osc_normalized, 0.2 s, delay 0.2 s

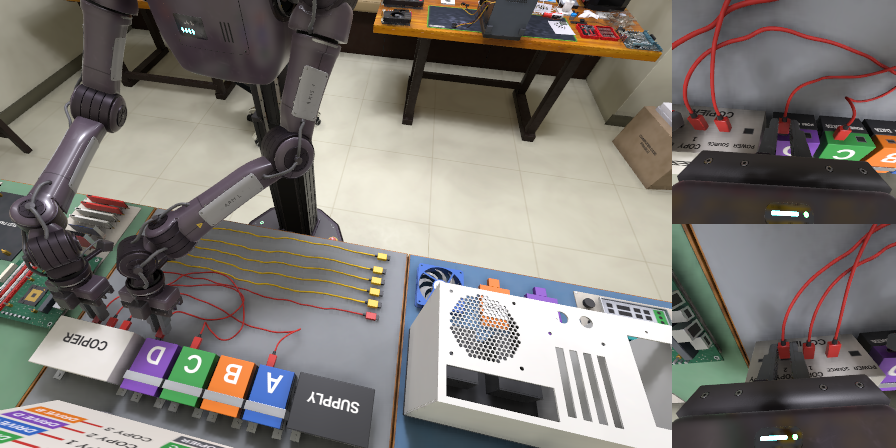R 608 -183 812, 28 2 -96, -8 100 0, 16. L 592 -22 812, 38 4 -92, -8 100 0, 16. Base. Camera 688 423 1540, -55 -16 -82, -29 96 1

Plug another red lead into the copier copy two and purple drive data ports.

[0.003, 0.000, -0.002, 0.000, 0.000, 0.000, 1.00, 0.003, 0.000, -0.002, 0.000, 0.000, 0.000, 1.00, 0.000, 0.000, 0.000]
